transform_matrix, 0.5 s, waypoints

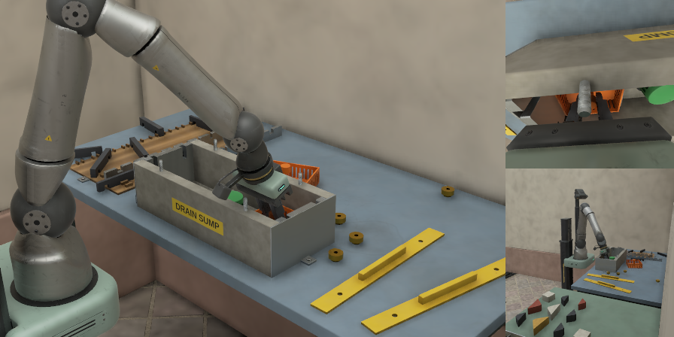R 419 -225 59, 36 0 -93, 1 100 0, 23. Base. Camera -529 -1147 777, 63 65 -42, 71 -70 -2
matrix: -0.932 0.006 0.363 0.419 0.006 1.000 -0.001 -0.225 -0.363 0.001 -0.932 0.059; gripper: 0.023
base: 0.000 0.000 0.000

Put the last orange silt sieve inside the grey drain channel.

matrix: -0.932 0.005 0.362 0.419 0.006 1.000 0.001 -0.225 -0.362 0.003 -0.932 0.060; gripper: 0.040
